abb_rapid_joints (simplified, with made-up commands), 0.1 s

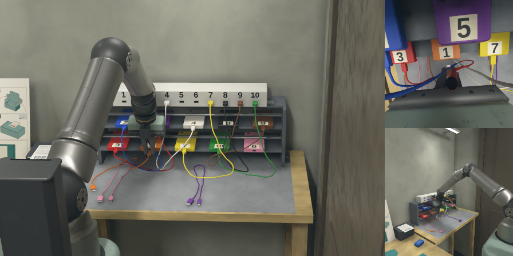R joints 13 51 8 80 -8 38 -2, 700 -81 90, 22 0 -98, 0 -100 0, 11. Torso joints 587. Camera -1127 -412 978, 91 9 -40, 9 -100 -3
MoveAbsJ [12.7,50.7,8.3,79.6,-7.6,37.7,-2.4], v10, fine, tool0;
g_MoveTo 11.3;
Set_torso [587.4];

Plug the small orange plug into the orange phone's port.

MoveAbsJ [12.7,50.7,8.3,79.5,-7.6,37.8,-2.4], v10, fine, tool0;
g_MoveTo 0.0;
